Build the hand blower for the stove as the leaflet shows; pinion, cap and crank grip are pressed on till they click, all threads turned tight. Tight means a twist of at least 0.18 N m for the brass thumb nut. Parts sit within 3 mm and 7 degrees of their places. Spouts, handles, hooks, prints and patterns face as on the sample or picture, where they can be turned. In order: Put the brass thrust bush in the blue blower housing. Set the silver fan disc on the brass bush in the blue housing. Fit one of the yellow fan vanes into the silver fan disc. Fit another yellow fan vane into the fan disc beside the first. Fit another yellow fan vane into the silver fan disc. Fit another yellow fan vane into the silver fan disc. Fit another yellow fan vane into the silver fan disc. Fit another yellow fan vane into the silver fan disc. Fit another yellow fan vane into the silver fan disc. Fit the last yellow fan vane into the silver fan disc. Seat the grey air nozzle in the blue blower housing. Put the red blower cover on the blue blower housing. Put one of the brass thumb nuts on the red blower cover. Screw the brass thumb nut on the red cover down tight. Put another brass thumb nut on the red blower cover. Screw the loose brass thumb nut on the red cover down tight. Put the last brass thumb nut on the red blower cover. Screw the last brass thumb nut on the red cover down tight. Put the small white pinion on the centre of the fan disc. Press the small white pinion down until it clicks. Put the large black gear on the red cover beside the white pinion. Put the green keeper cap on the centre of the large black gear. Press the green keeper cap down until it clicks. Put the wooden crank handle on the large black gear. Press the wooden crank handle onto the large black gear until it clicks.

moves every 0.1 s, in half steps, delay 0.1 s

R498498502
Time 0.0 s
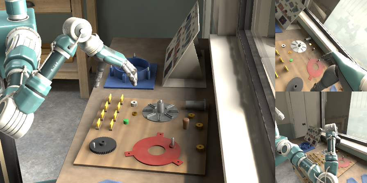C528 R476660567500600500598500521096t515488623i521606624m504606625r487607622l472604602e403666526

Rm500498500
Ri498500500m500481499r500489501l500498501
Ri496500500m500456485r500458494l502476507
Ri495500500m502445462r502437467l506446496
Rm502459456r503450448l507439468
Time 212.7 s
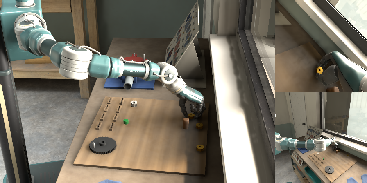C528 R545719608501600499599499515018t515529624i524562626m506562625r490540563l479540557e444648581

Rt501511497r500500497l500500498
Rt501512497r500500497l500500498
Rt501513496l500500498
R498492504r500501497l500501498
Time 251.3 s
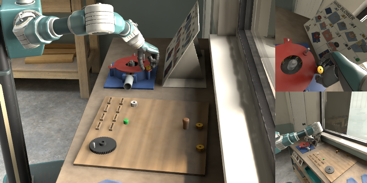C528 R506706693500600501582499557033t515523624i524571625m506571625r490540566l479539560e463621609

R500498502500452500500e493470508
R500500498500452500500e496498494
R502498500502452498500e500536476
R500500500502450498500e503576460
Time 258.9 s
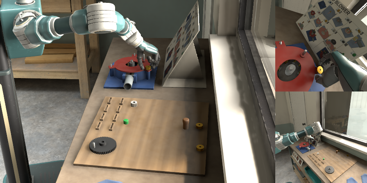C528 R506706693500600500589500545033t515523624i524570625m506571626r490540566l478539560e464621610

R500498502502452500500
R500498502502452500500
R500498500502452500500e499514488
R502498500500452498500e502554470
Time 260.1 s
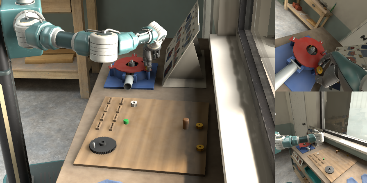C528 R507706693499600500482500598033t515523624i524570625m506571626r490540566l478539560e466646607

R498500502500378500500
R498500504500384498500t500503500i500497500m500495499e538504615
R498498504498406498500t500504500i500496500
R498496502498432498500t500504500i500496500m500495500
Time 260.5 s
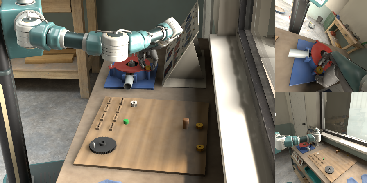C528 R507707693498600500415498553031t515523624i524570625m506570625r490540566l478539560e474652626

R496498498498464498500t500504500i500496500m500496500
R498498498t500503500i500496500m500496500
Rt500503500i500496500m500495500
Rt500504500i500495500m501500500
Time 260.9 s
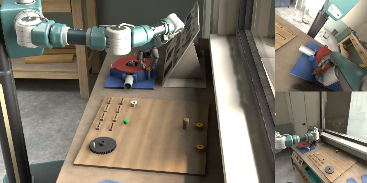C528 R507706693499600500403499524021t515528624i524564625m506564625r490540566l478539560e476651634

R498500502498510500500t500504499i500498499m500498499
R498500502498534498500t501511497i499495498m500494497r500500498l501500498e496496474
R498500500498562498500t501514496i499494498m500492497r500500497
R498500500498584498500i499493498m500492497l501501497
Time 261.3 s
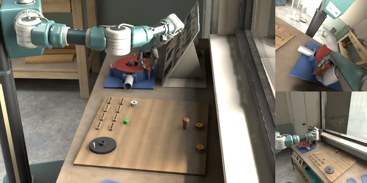C528 R507706693499600499406500533019t515530624i524563625m506563625r490540565l478539559e476650632

R498500500500596500500t502514496i498492498m500492497r500500497e474500414
R498500502500602500500t503516495i498491497m499490496r500500497l501500498
R498498502500604500500t504518494r500500497l500500498
R498500500500604500500t504519494i498490497r500500497l500500498e461478419
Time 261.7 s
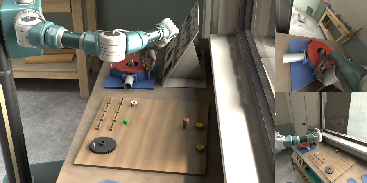C528 R507707693499600498444501583017t514531624i524562625m506563625r490540562l479540556e471650616

R498498500500600498500l500500498
R498498502500590498500r500501497l500501498e471456454
R498498502500580500500
R498498502500574500500t503512497i498493498m501494498l500501498
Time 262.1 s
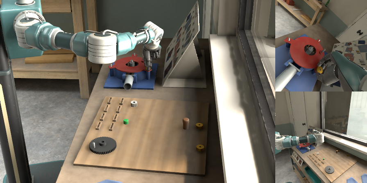C528 R507707693499600499510501600016t514531624i524563625m505562625r490541559l479540553e464644602

R498498502500572500500r499501498
R498500502500570500500t504514495i498492497m500493497l500501499e496486498
R498500502500572502500t506517494i498491497m499491496r499501499l500501499
R496500502500578500500t507519494i498490497r500501499
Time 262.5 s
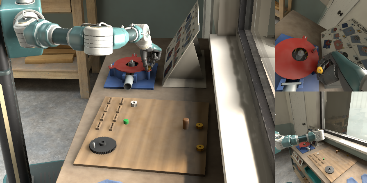C528 R507706693499600500556501583017t512530624i524562625m506562625r490542556l478541551e462637600

R496498504498584500500t509519494
R496498504498592500500m500491497r500501500
R496498504498600502500t511518495
R498498506498602500500e541504577
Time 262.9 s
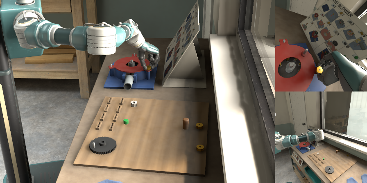C528 R507706693499600501592501539016t511531623i524562625m505561625r490543556l478542551e465638605

R498498506498604500500
R498498506498604500500t510520494m500493497e538506593
R498498506498604502500
R498498506498604502500t513520493m500492496e526510590
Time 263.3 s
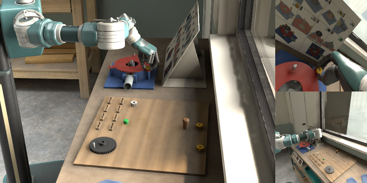C528 R507706693500600502595500469016t510531624i524561625m506561625r490543556l478542551e472639620

R498500506498604502500t516520493e518478591
R498500506498606502500e510446595
R498498506498602502500t519518494i497489496e504446590
R503496508498586502500t510515495i499491497e499466566
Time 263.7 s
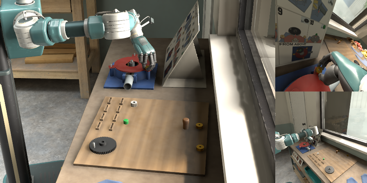C528 R506707693501600501551501414012t507534622i524562625m506559624r490543556l478542551e476635638

R506496506500564502500e499482546
R504496504500536500500
hold
hold
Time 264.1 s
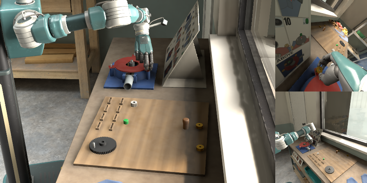C528 R506706693501600500508500400012t506534622i525562625m506561624r490543556l478542551e476630648

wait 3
Rt506508499i499496499m500496499
Rt500501500i500501500m500499500
Rt500499500m500501500
Rt501499500i500502500m500502500
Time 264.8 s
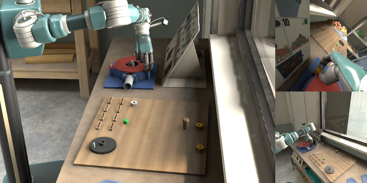C528 R507706693502600500507500400014t504533622i525563625m506562625r490543556l478542551e476630648

Rt502498500i500502500
Rt502498500i500503500m500502500
Rt506491501i500508500m500508500r500499504l500499503
Rt510489502i499507500m501509500
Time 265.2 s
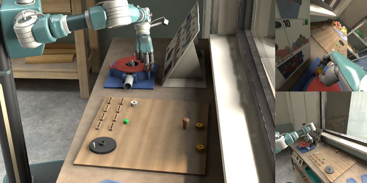C528 R507706694502600501507500400021t504530622i525566625m506566625r490543556l478542551e476630648

Rt510491502r500498507l501498506
Rt505497501m500502500r500500504l500499503
Rm500499500r500501503l500500503
Rr500500502l500500502
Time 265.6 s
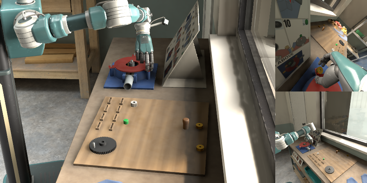C528 R507706694501600501507501400037t514520624i524572625m506573625r490541563l478540556e476630648

Rt500501500
hold
R498496502r500499501l501500501
R498490502
R498482498t500499500i500501500m500501500r500499501e496482500
R501474492r500500501l500499501e492466499
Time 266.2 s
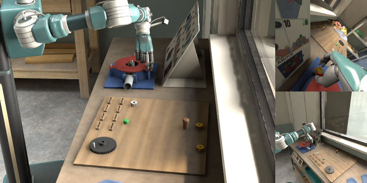C528 R507705694501600501507501400036t515521624i524572625m507572625r490541565l479540559e476630648

R507470478500498500500r500500501e491462489
R515470461500496500500e492472471
R524476440500494500500e493484451
R531484422500494500500e490488437
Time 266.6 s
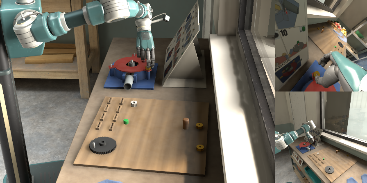C528 R509700689501600501508501400038t514521624i524573625m507573625r490540566l478539560e474623645

R536490410500492500500
R539492406500490500500
R539494404498490498500
R539494402498490498500
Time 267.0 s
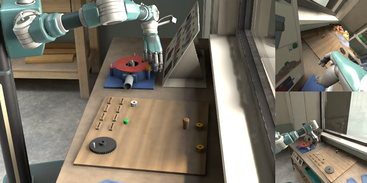C528 R516698672500600501514501401038t514521624i524573625m507573625r490540566l478539560e472621631

R539496402498490498500
R541498403500490500500
R541504403500490500500
R539508402500492498500
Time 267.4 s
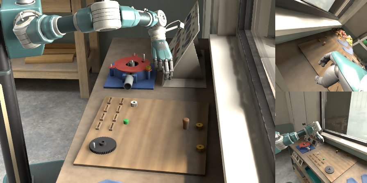C528 R525697651501600501521501402038t514521624i524573625m507573625r490540566l478539560e467622617

R539514404498492498500
R539518406498490498500e481540449
R539522406498490498500
R539524404500490498500
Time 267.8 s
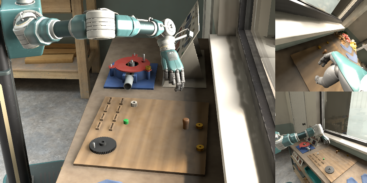C528 R533700631501600500527500404038t514521624i524573625m507573625r490540566l478539560e463627606

R539522404500490498500
R537522406498492498500
R538522408498492498500
R536524412500492498500
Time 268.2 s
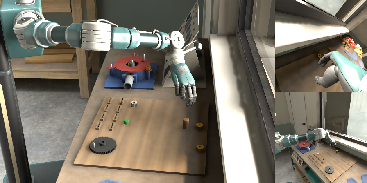C528 R541705611501600500534500406038t514521624i524573625m507573625r490540566l478539560e460633599

R531524422500492498500
R524522436498494498500
R517518457498494498500
R510512477
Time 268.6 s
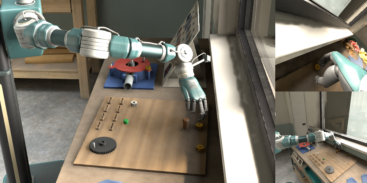C528 R548710594501600500539500408038t514521624i524573625m507573625r490540566l478539560e459638597

R503506490
hold
hold
hold
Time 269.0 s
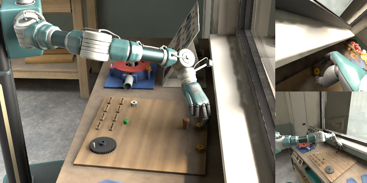C528 R550712591502600500540499408038t514521624i524573625m507573625r490540566l478539560e460640597

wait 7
R498504502e502516502
R498510502500500502500
R498520500
R498522502498500502500t501503500i500497500m500498500
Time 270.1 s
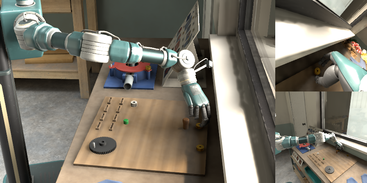C528 R550714591501600500540499408038t514521624i524573625m507573625r490540566l478539560e460642597

R496522502t501505500i500495500m500495500
R496512502i500495500
Rt500504500i500495500m500495500
Rt500504500i500495500m500495500
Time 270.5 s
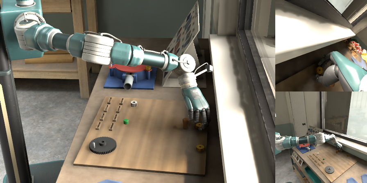C528 R550718591500600499540499408029t515525624i524569625m507569625r490540566l478539560e461644598

Rt500504500i500495500m500495500
Rt500504500i500495500m500495500
Rt500499500m500495500
Rt500501500i499499500m499500500
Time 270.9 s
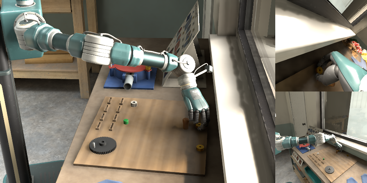C528 R550718591500600499540499408021t515528625i524564626m507564625r490540566l478539560e461644598

Rt500507498i499497499m500498499r500500499l500500499
Rt501515496i499495498m500497498r500500497l501500497
Rt502517495i499492497m500494497
Rm499493497r500500497l501501497
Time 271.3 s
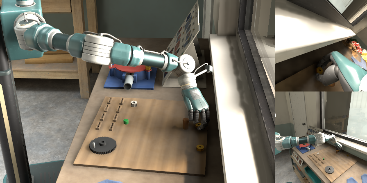C528 R550718591500600499540499408019t515529624i524563626m506563625r490540565l479539559e461644598

Ri498491497r500500497l501501497
Rt501515496r500500497
Rr500500497l500500498
hold
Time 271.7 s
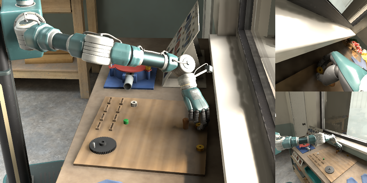C528 R550718591500600499540499408017t515530624i524562625m505562625r490540561l479540555e461644598

R498492502r500501497l500500498
R495486508
R491480519500494500500
R482476535500488500500r500501498l500501499
